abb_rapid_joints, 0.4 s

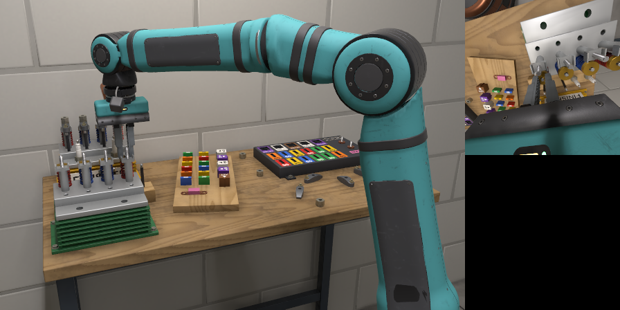R joints -29 8 88 0 84 38, 657 334 164, 0 0 -100, 15 99 0, 12. Base. Camera -335 613 531, 82 -46 -35, -49 -87 0
MoveAbsJ [-29.3,8.4,87.5,0.0,84.0,37.8], vmax, fine, tool0;
g_MoveTo 12.3;
Set_base [0.0,0.0,0.0];

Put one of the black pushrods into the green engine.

MoveAbsJ [-27.6,9.3,83.4,0.0,87.5,38.2], vmax, fine, tool0;
g_MoveTo 24.3;
Set_base [-0.1,0.1,0.0];
